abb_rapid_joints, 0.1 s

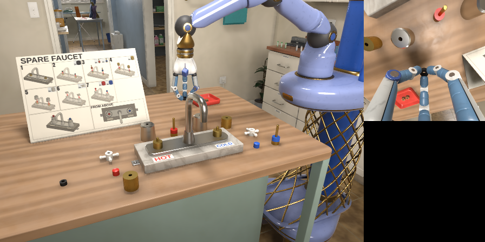R joints -5 55 -16 62 14 64 42, 663 -34 946, 1 -1 -100, 61 -79 1, 13, tips 0 -15 146, 12 7 147, -13 7 146. Torso joints 580. Base. Camera 1046 881 1290, -34 -84 -41, -93 38 -1
MoveAbsJ [-5.2,55.3,-16.5,61.7,14.4,64.2,42.1], vmax, fine, tool0;
g_MoveTo 13.4;
Set_thumb [0.0,-15.4,146.1];
Set_index [12.5,7.0,146.6];
Set_middle [-12.8,6.9,146.3];
Set_torso [579.8];
Set_base [0.0,0.0,0.0];

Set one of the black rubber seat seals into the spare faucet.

MoveAbsJ [-9.4,53.3,-15.6,63.4,13.8,64.4,43.2], vmax, fine, tool0;
g_MoveTo 0.5;
Set_thumb [0.0,-12.5,144.8];
Set_index [7.3,4.5,144.5];
Set_middle [-7.5,4.6,144.3];
Set_base [0.0,-0.1,0.0];
